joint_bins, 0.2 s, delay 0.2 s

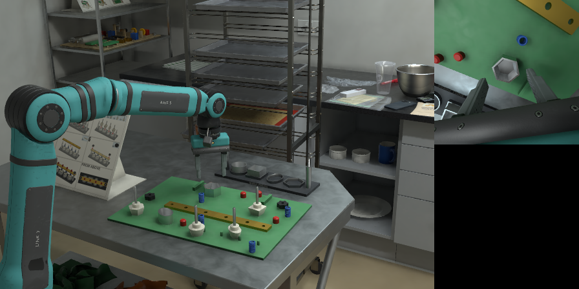R joints -11 7 98 0 75 -55, 707 131 80, 0 0 -100, -92 39 0, 66. Camera -188 -1311 799, 50 79 -35, 84 -55 -3

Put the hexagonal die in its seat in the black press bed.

128 129 133 128 122 128 153
